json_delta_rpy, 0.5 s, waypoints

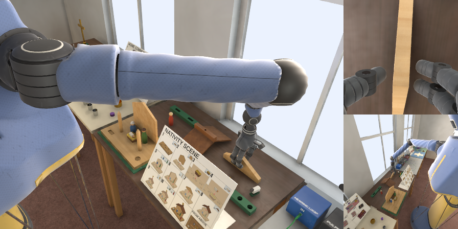R 758 -492 64, 1 0 -100, -97 23 -1, 40, tips 0 -32 177, 15 31 178, -15 31 178. Base. Camera -199 -813 1048, 63 50 -60, 61 -79 -1

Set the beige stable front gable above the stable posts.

{"arm": {"position": {"x": 0.1, "y": 0.1, "z": -1.8}, "rotation": {"roll": 0.0, "pitch": -0.1, "yaw": 0.0}, "grip": 0.20, "thumb": {"thumb_x": 0.0, "thumb_y": 4.5, "thumb_z": 0.0}, "index": {"index_x": 0.0, "index_y": -3.5, "index_z": 0.0}, "middle": {"middle_x": 0.0, "middle_y": -4.5, "middle_z": 0.0}}}
